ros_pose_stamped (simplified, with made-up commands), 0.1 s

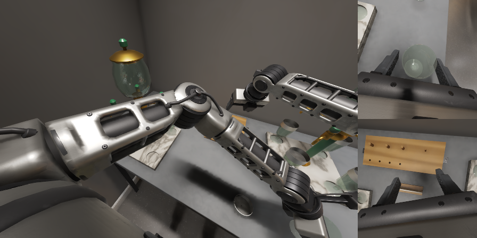R 608 -28 184, 48 15 -87, 30 -95 0, 78. L 304 -297 72, -3 -71 -71, -100 4 0, 78. Base. Head 25 43. Camera 115 35 510, 66 31 -68, 42 -91 0
right_pose: {position: {x: 0.6084, y: -0.0276, z: 0.1841}, orientation: {x: -0.955, y: -0.146, z: -0.255, w: 0.038}}
right_gripper: {position: 0.0783}
left_pose: {position: {x: 0.3040, y: -0.2966, z: 0.0718}, orientation: {x: 0.639, y: -0.667, z: 0.266, w: 0.274}}
left_gripper: {position: 0.0780}
base: {forward: 0.0000, left: 0.0000, turn_left: 0.000}
head: {pan: 0.435, tilt: 0.749}

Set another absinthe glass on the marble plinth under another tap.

right_pose: {position: {x: 0.6086, y: -0.0276, z: 0.1840}, orientation: {x: -0.955, y: -0.146, z: -0.255, w: 0.038}}
left_pose: {position: {x: 0.3043, y: -0.2961, z: 0.0718}, orientation: {x: 0.641, y: -0.666, z: 0.267, w: 0.274}}
